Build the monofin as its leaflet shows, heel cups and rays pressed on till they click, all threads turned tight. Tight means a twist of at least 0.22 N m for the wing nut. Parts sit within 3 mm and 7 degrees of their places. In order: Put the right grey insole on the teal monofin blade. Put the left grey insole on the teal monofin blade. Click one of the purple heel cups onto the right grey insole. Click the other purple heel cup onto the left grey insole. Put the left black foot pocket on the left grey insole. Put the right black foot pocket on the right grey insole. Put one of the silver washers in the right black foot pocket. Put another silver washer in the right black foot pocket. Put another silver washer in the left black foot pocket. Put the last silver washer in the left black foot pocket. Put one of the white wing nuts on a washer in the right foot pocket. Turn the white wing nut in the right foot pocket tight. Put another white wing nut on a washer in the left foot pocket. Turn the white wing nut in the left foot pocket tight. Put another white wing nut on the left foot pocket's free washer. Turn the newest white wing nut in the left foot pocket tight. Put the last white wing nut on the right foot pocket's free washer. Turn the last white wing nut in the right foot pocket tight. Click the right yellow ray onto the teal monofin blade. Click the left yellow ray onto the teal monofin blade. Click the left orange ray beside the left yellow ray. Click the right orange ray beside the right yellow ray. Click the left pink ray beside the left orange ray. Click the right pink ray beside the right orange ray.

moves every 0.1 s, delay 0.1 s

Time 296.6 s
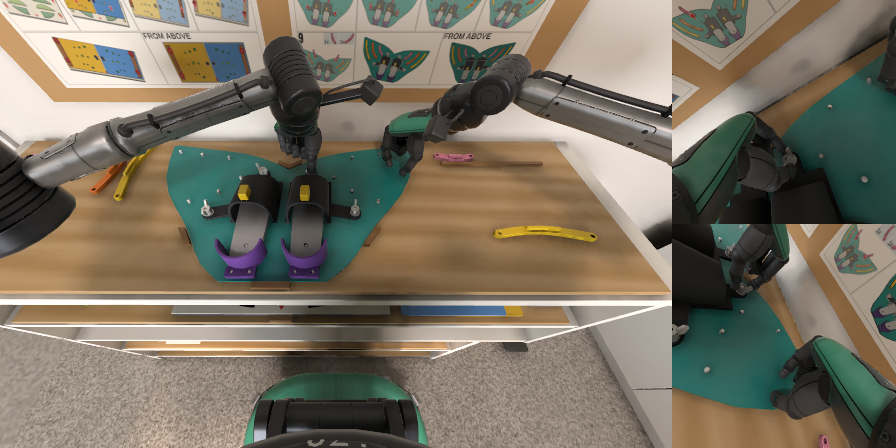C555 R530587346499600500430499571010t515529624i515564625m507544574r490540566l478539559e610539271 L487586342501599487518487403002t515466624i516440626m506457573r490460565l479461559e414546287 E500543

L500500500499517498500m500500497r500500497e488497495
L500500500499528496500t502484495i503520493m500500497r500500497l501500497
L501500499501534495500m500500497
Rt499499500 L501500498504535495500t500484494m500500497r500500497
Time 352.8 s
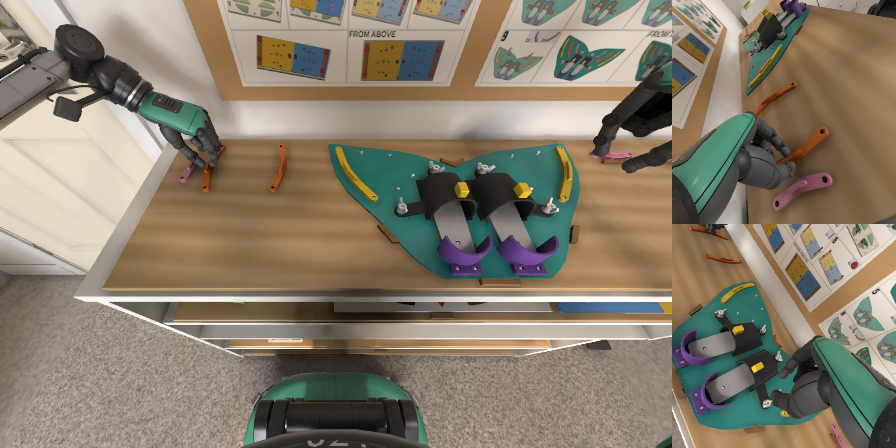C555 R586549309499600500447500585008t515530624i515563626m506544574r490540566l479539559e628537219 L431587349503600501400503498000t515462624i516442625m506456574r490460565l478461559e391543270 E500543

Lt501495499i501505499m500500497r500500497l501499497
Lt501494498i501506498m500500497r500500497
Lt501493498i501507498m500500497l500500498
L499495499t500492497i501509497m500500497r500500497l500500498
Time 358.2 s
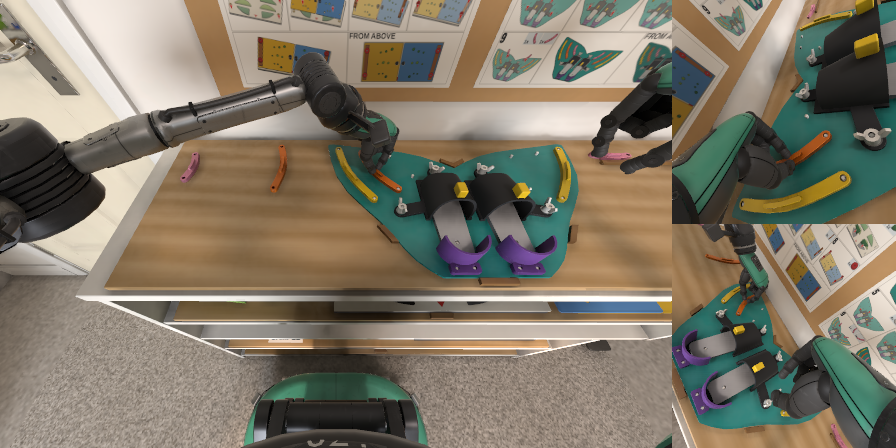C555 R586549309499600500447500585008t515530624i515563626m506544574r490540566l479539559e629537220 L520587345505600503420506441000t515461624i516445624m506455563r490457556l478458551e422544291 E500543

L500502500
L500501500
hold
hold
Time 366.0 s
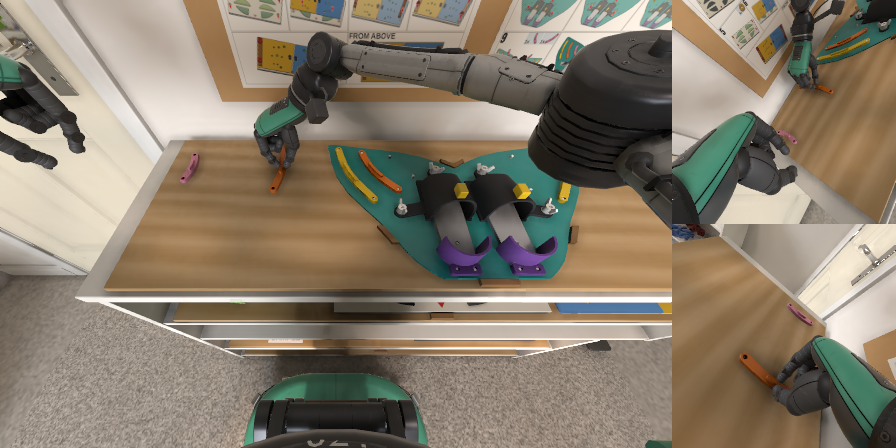C555 R469588348496600500400496501000t515537623i516555625m506544572r490540564l479539558e558529296 L414549310499600500448500415008t515470624i516437626m507456574r490460566l479461560e372526215 E500543

Rt500507499i501493498m500500497r500500497l501501497
Rt500508498i501492498m500500497r500500497
Rt501509497i502491497m500500497r500500497l501501498
Rt501510497m500500497r500500497l500500498
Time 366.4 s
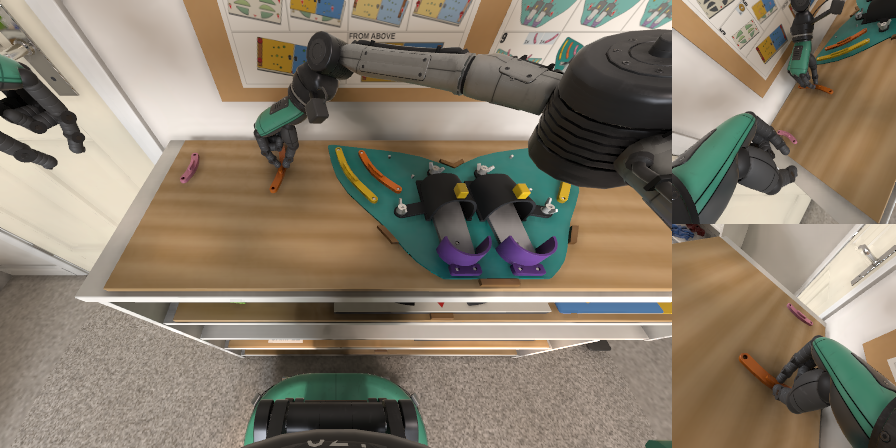C555 R469587348496600500400496501000t515538624i516555625m506544569r490540561l479540555e558529296 L414549310499600500448500415008t515470624i516437626m507456574r490460566l479461560e372526215 E500543

R500497500
R500489499i501490497m500500497r500501497l500500498
R503479500
R508470500500501500500m500500497l500501498
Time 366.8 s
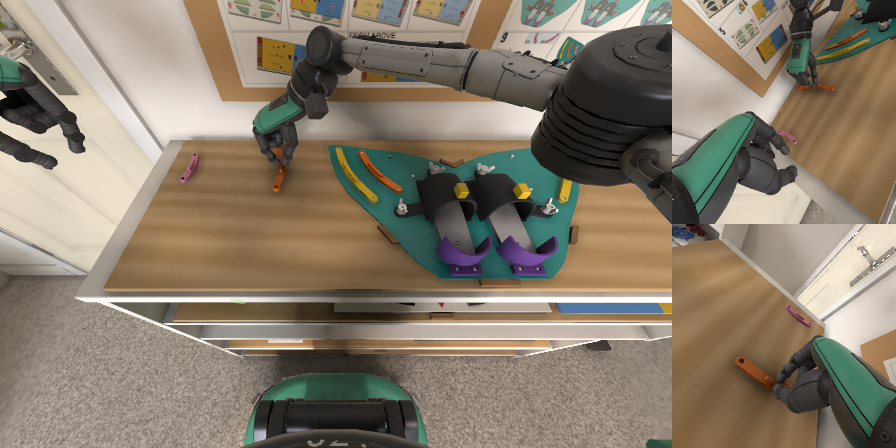C555 R470584348496600500400496501000t515538624i516554625m506544565r490541557l479540553e559527296 L414549310499600500448500415008t515470624i516437626m507456574r490460566l479461560e372526215 E500543

R520468499500502500500
R535472498500504500500m500501498r499501499
R548481499499506500500
R554490499499507500500e548492487
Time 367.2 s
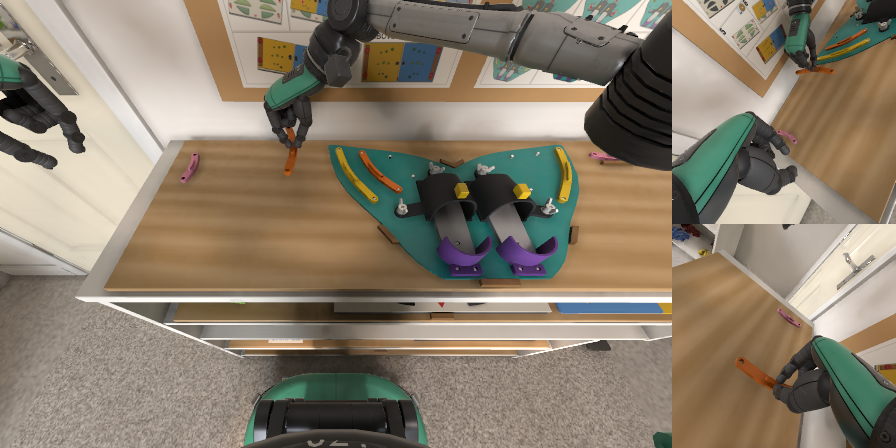C555 R482573348496600501400496506000t515538624i516554625m506545563r490542556l478541551e572522294 L414549310499600500448500415008t515470624i516437626m507456574r490460566l479461560e372526215 E500543

R555497498499507500500r500502499l500501499e547495484
R555500498500506500500e545496481
R555500498500506500500
R556500498499507500500
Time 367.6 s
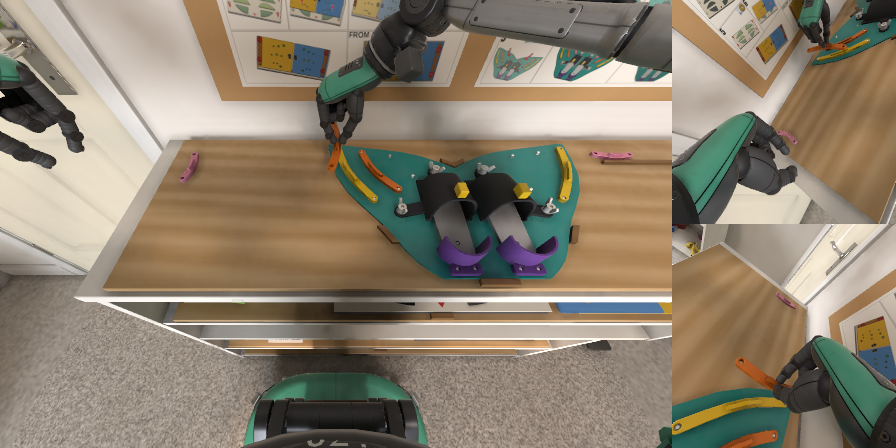C555 R505572347496600501401496516000t515538624i516554625m506545563r490543556l478542550e590520286 L414549310499600500448500415008t515470624i516437626m507456574r490460566l479461560e372526215 E500543

R556500498499507499500
R556500498499506499500e533500475
R555500498499506500500
R555500498499507500500
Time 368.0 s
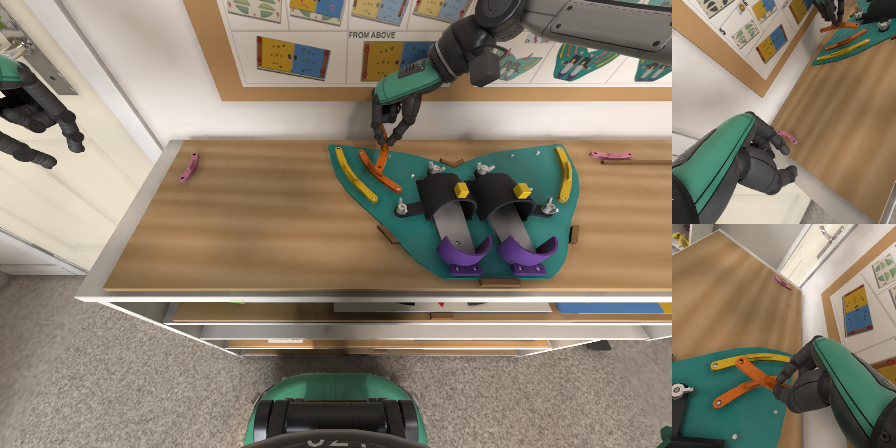C555 R528572347496600501403496525000t515538624i516554625m506545563r490543556l478542550e604521277 L414549310499600500448500415008t515470624i516437626m507456574r490460566l479461560e372526215 E500543

R556501498500507500500
R556501498500506499500e523504474
R556501498499506499500e520502474
R555499498499507500500e517501476
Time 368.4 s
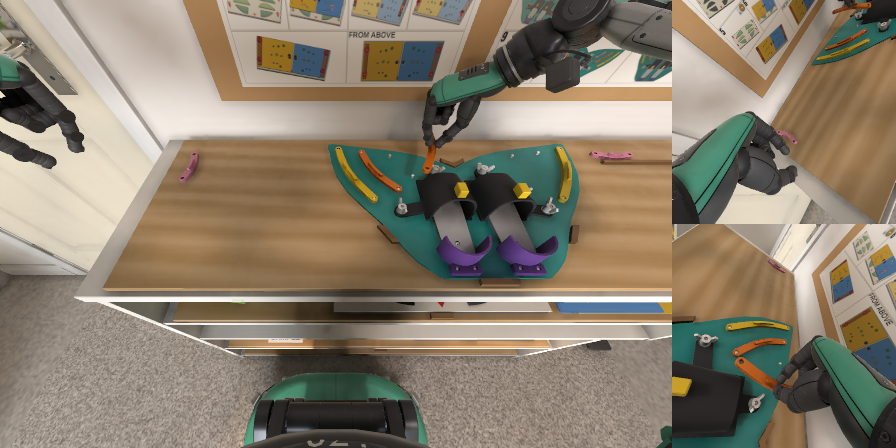C555 R550572346496600501406496534000t515538624i516554625m506545563r490543556l478542550e614523266 L414549310499600500448500415008t515470624i516437626m507456574r490460566l479461560e372526215 E500543

R555500498500507500500t503510496i502491496
R555500498500507500500
R556501498499506499500
R555500498499506499500
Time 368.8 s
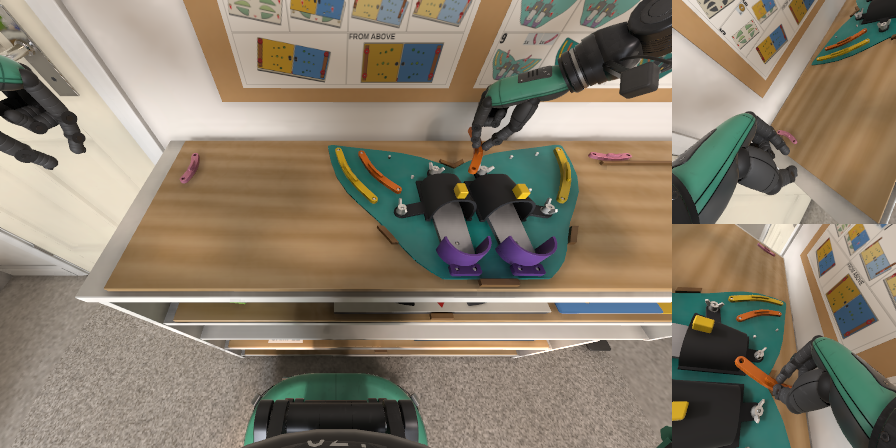C555 R573573346496600501410496543000t516538623i517554625m506545563r490543556l478542550e620525257 L414549310499600500448500415008t515470624i516437626m507456574r490460566l479461560e372526215 E500543

R555500498500507500500
R555502498500507500500
R552507498500506500500e504501492
R546514499500506499500
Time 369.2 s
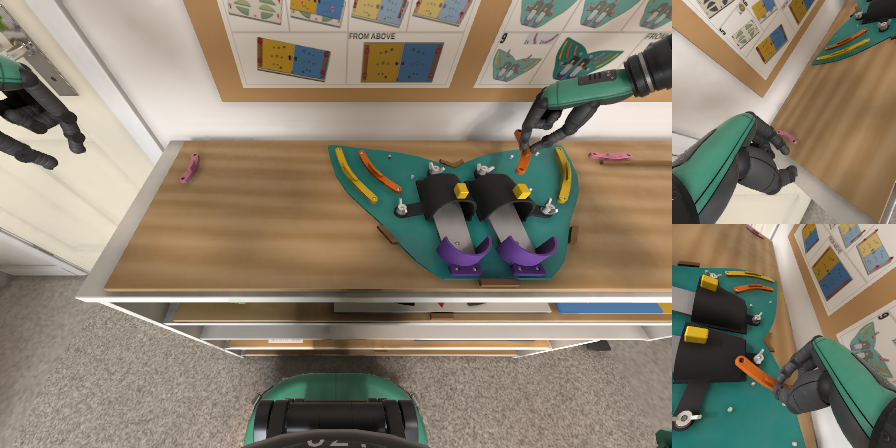C555 R595574346496600502414496551000t516538623i517554625m506545563r490543556l478542550e623527252 L414549310499600500448500415008t515470624i516437626m507456574r490460566l479461560e372526215 E500543

R534520499
R520524498500502499500
R509518499
R503509500
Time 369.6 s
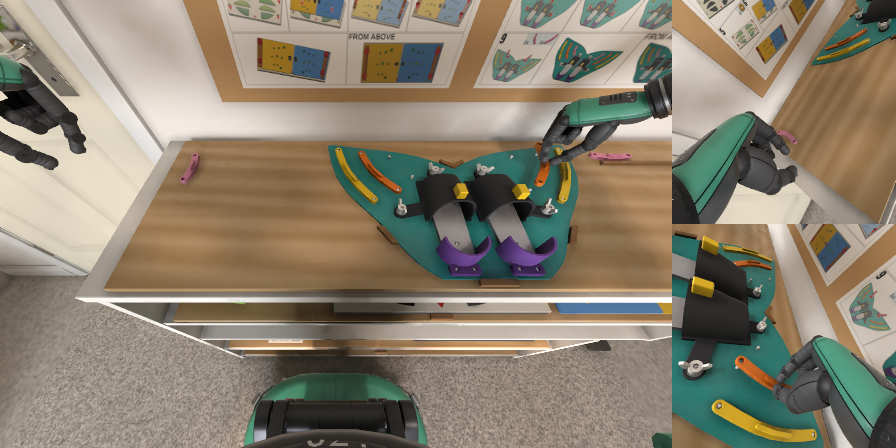C555 R605582345497600502416496555000t516538623i517554625m506545563r490543556l478542550e623529251 L414549310499600500448500415008t515470624i516437626m507456574r490460566l479461560e372526215 E500543

hold
hold
hold
hold
R500499500500501500500
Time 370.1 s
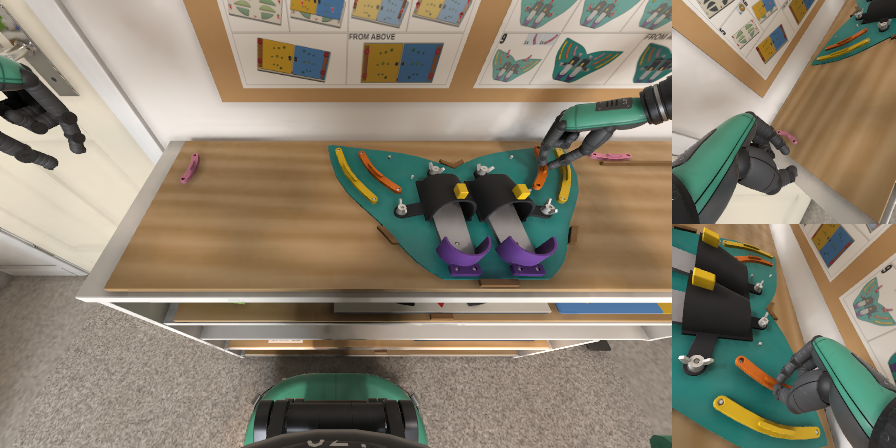C555 R605583346497600502416496555000t516538623i517554625m506545563r490543556l478542550e623529251 L414549310499600500448500415008t515470624i516437626m507456574r490460566l479461560e372526215 E500543

R500500500500503500500
R500501500501506500500
R500503500
R500504499
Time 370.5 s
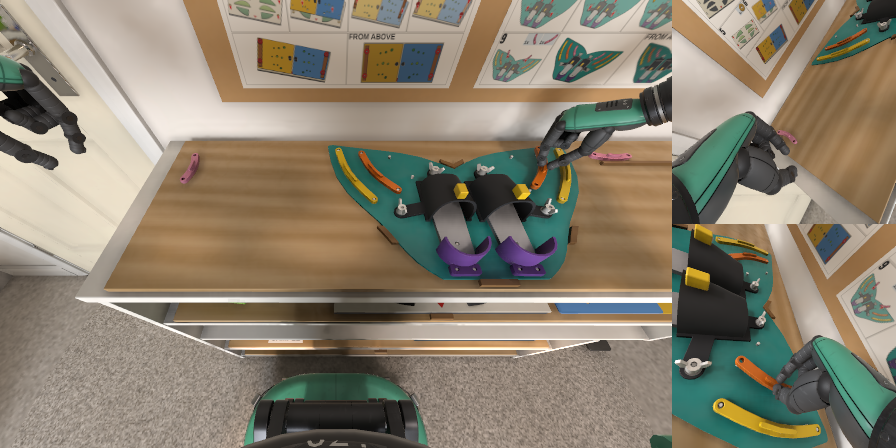C555 R605584346497600503420496559000t516538623i517554625m506545563r490543556l478542550e624529250 L414549310499600500448500415008t515470624i516437626m507456574r490460566l479461560e372526215 E500543

R500505500
R500506500
R500506500
R500506499
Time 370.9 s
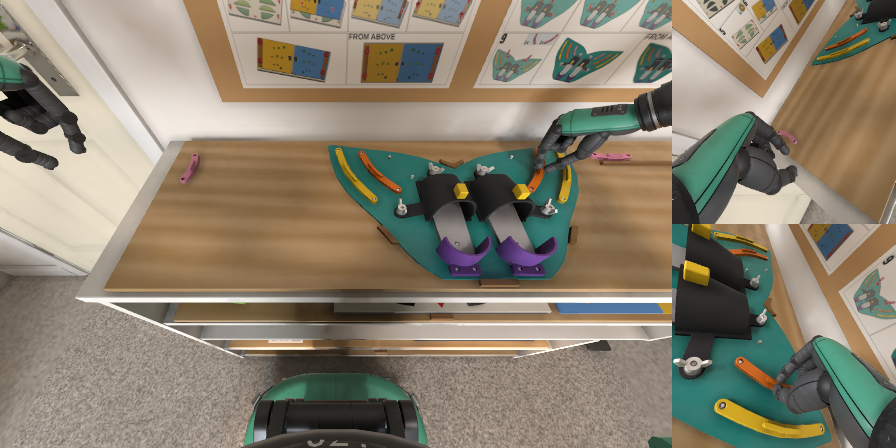C555 R605586346497600503420496559000t516538624i517554625m506545563r490543556l478542550e624530250 L414549310499600500448500415008t515470624i516437626m507456574r490460566l479461560e372526215 E500543

R500506499
R500500500500500500500
hold
hold
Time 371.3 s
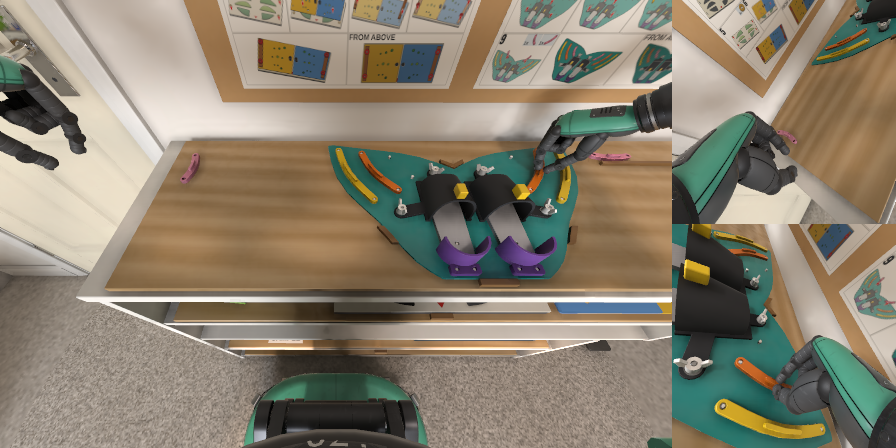C555 R605586346497600504420495559000t516538624i517554625m506545563r490543556l478542550e624530249 L414550310499600500448500415008t515470624i516437626m507456574r490460566l479461560e372526215 E500543

hold
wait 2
R501504499
R501508499
R501510499i500492497
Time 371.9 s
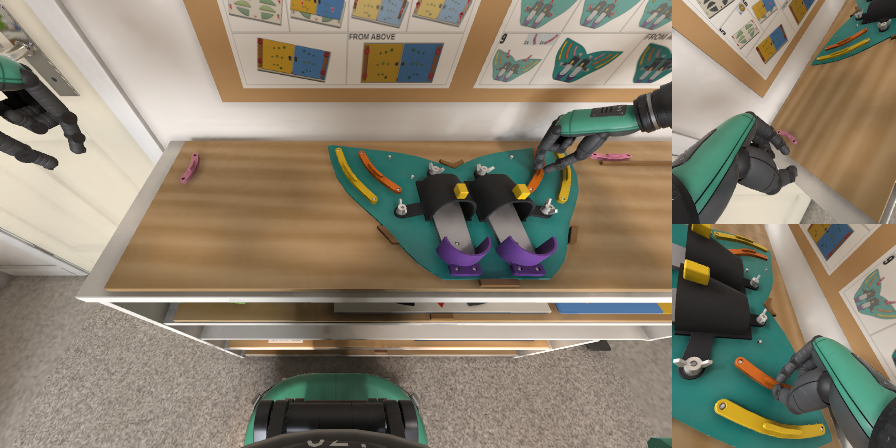C555 R605586346497600504420495559000t516538624i517554625m506545563r490543556l478542550e624530249 L414549310499600500448500415008t515470624i516437626m507456574r490460566l479461560e372526215 E500543

R501512500
R501514500
R501514500498500499500t501511497
hold
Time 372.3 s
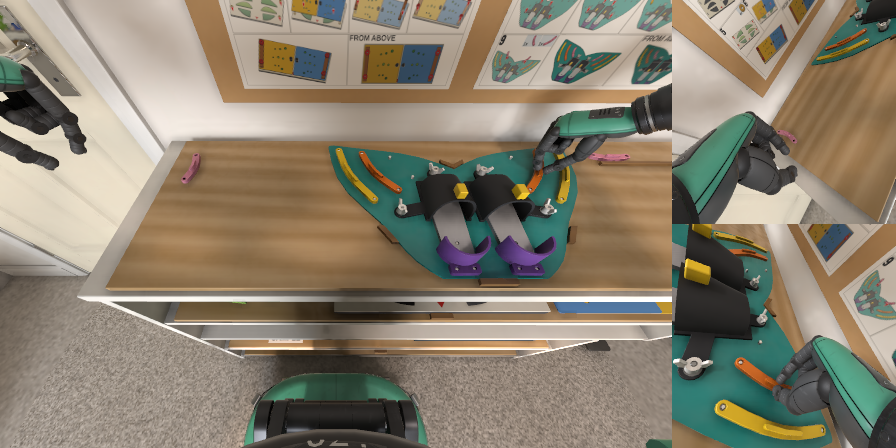C555 R605586347496600505420494559000t515536624i517553624m506545563r490543556l478542550e624531250 L414550310499600501448500415008t515470624i516437626m507456574r490460566l479461560e372526216 E500543

R502513499
R502508499
R502503499
R502502500
